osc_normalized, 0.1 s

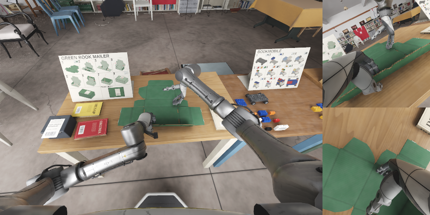R 744 -63 68, 14 81 -57, -11 -55 -83, 104, tips 9 -10 133, 25 112 135, 7 113 135, -11 113 131. L 523 46 47, 19 -20 -96, -97 8 -21, 32, tips 15 -27 134, 25 -75 136, 7 -75 135, -11 -76 131. Base. Head 0 50. Camera 133 0 680, 64 -1 -77, -1 -100 0

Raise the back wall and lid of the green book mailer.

[-0.002, -0.001, -0.012, 0.000, 0.000, 0.000, -1.00, 0.000, 0.000, 0.000, 0.000, 0.000, 0.000, 0.000, 0.000, 0.000, 0.000, 0.000, 0.000, -0.002, -0.001, 0.001, 0.000, 0.000, 0.000, 0.39, 0.000, 0.000, 0.000, 0.000, 0.000, 0.000, 0.000, 0.000, 0.000, 0.000, 0.000, 0.000, 0.000, 0.000, 0.000, 0.000, 0.000]
